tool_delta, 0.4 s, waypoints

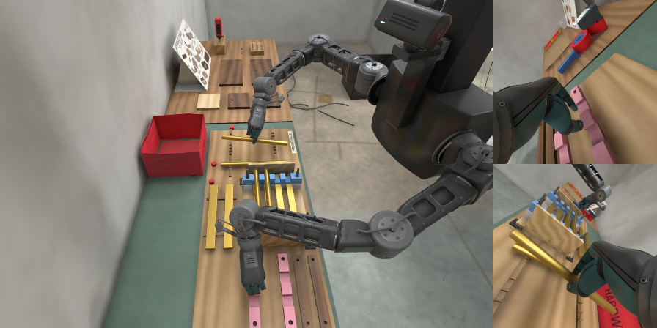R 24 808 958, -19 98 -7, -18 -10 -98, 5, tips 15 32 124, 16 60 126, 7 44 64, -10 42 56. L 9 848 362, 17 99 0, -3 0 100, 11, tips 15 -28 124, 15 -65 125, 6 -43 74, -10 -40 66. Base. Camera 1698, -1 70 71, 100 1 0

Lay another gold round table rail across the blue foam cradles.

R522556471507496534495t501512497i502488496m500500499r500501499 L500500500500500500501t500500500i499499500m500500499r500500500 B500500500
